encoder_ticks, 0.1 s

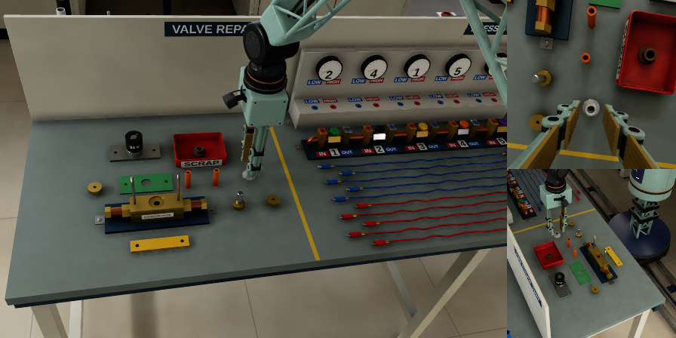R joints -21 50 96 0 34 -69, 803 298 53, 0 0 -100, 100 0 0, 42. Torso joints 157. Camera 5 567 876, 66 -23 -71, -21 -97 12
1808,2611,3140,2050,2438,1265,42,157

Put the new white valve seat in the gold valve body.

1808,2621,3138,2047,2434,1268,42,157
